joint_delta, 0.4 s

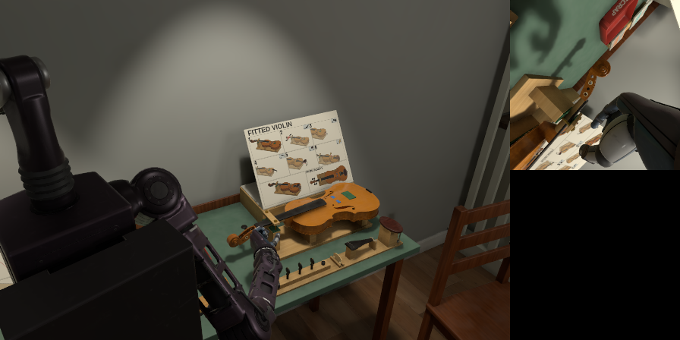R joints -41 8 51 98 -31 13 -29, 169 -571 139, 26 -96 -7, 95 27 -13, 16, tips 12 20 104, 13 59 105, 5 37 63, -9 34 55, -18 33 50. Torso joints 805. Base. Camera -533 97 903, 66 -57 -49, -66 -75 -1

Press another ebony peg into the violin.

R429544503261589868570499t500500500i500500500m500500499r500500500l500500500 B500500500
